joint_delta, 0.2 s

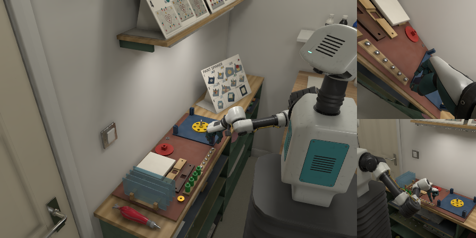R joints -27 53 121 16 -57 34, 358 -423 78, -1 -20 -98, 100 -6 0, 14, tips 15 26 124, 16 67 125, 6 44 74, -10 40 66, -21 39 60. Torso joints 443. Base. Camera 192 762 970, 24 -81 -54, -96 -28 -1

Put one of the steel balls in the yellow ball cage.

R506487495498498487500t500500500i500500500m500500500r500500500l500500500 B500500500
